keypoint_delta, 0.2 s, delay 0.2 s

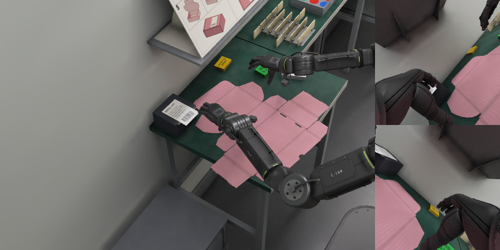R 170 1347 1384, -34 91 26, -73 -42 54, 78, tips 13 -6 104, 18 84 105, 3 85 105, -10 85 102, -24 85 87. L -10 1346 1174, -23 91 36, 49 42 -76, 71, tips 13 3 105, 18 -80 106, 3 -82 105, -10 -82 102, -24 -82 89. Base. Camera 2234, -6 76 65, 100 8 0

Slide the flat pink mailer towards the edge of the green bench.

R502533496492495507509505495t500509501i500495501m500495500r500496500l500496502 L502534500493495510506506489t500492500i500506500m500507500r500507500l501505502 B500500500
